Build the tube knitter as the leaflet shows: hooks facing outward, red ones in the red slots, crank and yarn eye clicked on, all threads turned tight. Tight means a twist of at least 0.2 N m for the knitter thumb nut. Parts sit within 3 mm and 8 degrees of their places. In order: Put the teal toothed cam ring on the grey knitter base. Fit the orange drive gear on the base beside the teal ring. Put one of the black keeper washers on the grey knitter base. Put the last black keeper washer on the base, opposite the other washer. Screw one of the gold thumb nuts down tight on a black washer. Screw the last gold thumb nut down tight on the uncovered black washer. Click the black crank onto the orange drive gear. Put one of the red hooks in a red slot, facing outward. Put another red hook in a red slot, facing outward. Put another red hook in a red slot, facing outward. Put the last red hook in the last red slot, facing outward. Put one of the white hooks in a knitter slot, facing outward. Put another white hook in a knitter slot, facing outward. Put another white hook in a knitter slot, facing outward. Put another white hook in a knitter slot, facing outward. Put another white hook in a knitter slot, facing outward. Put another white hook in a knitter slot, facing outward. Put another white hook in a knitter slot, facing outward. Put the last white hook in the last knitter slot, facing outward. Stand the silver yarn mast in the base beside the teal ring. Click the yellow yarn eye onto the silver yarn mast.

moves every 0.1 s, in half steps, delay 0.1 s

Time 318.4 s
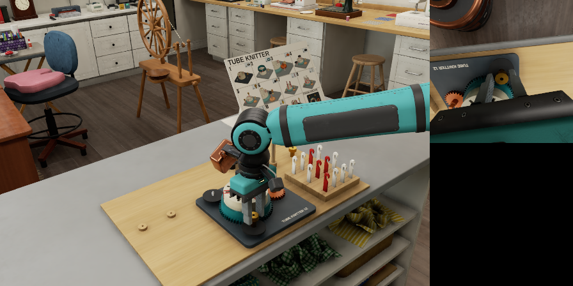C528 R518654441500600500441500419032

R503498500499354502500
R503498500499356502500
R503498500500356500500
R503498500500356500500
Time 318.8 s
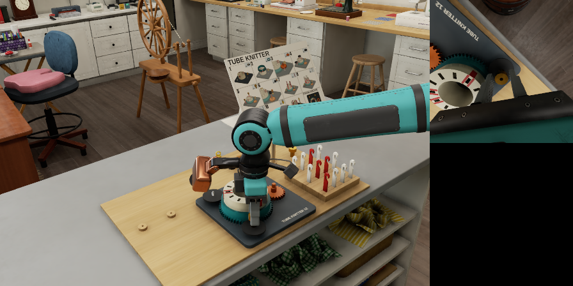C528 R519654441500600500530500405032

R503498500500354500500
R501498498499354502500
R501496498499354502500
R503496500500356500500
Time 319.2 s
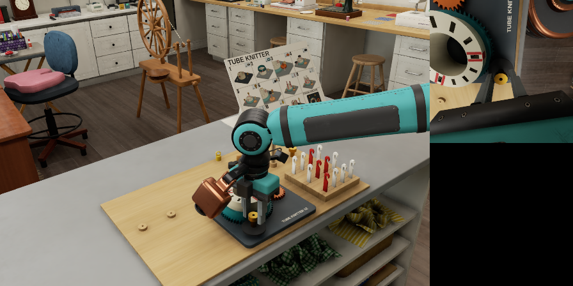C528 R518654441500600500591500459032

R502496501500356500500
R503498500500356500500
R503498500500354500500
R503498500500356500500
